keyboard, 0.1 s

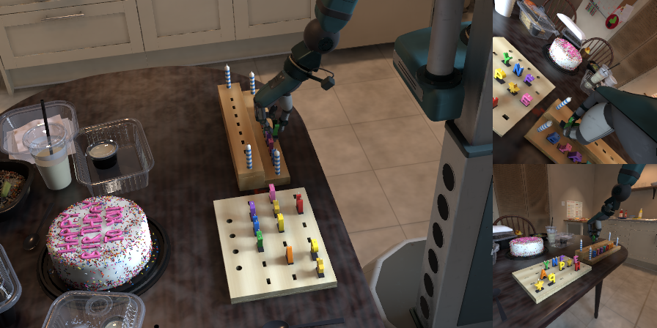R 13 878 1197, 2 100 2, -99 2 -17, 2, tips 15 34 125, 16 56 125, 6 44 72. Base. Camera 1016, -4 63 77, 100 6 0

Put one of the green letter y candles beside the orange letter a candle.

> x2 B 31 0 0.0
